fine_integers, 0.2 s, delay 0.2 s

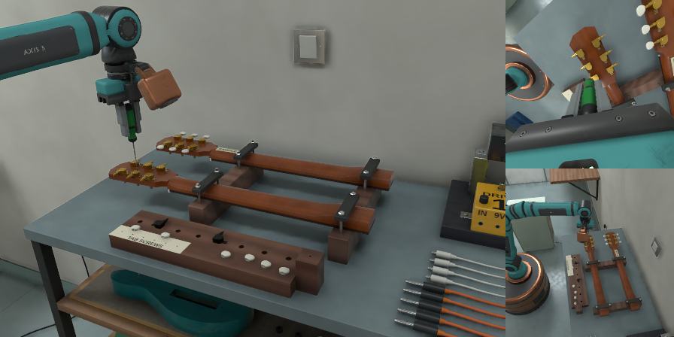R 725 -188 204, -1 0 -100, 93 -37 -1, 20. Base. Camera -72 -845 555, 83 37 -42, 39 -92 -4
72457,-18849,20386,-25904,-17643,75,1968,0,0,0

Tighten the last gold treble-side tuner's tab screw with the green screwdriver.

72485,-18496,20440,-14636,-27754,103,40,-20,-6,0
